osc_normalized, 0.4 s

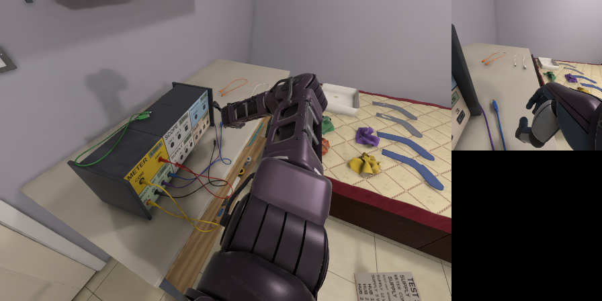R 348 -687 877, 50 -21 -84, -39 -92 0, 9, tips 15 24 90, 14 55 92, 5 37 63, -8 34 55, -18 33 50. Base. Head -65 44. Camera 83 -80 1369, 30 -64 -70, -91 -42 0

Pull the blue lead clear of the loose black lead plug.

[0.000, 0.002, 0.003, 0.000, 0.000, 0.000, 0.77, 0.000, 0.000, 0.000, 0.000, 0.000, 0.000, 0.000, 0.000, 0.000, 0.000, 0.000, 0.000, 0.000, 0.000, 0.000, -0.074, -0.158, 0.135, 0.000, 0.000]
